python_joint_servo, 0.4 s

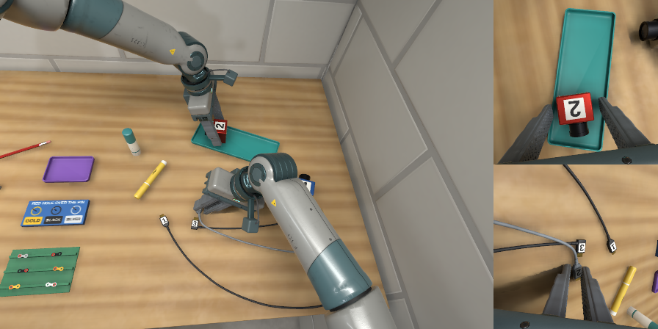R joints 77 -3 -86 69 -77 72 -151, 546 231 21, -32 42 -85, -52 68 53, 18. L joints -64 145 24 78 -37 39 -42, 731 378 34, 18 -19 -96, -74 -67 -1, 76. Torso joints 685. Camera 397 19 660, 43 30 -85, 70 -71 10
right.servo_j([1.339, -0.046, -1.498, 1.206, -1.346, 1.263, -2.628])
right.gripper.move(0.018)
left.servo_j([-1.113, 2.536, 0.414, 1.356, -0.643, 0.673, -0.731])
left.gripper.move(0.076)
torso.move(0.685)

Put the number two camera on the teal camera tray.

right.servo_j([1.396, -0.027, -1.465, 1.237, -1.313, 1.307, -2.598])
left.servo_j([-1.021, 2.523, 0.402, 1.386, -0.642, 0.735, -0.719])
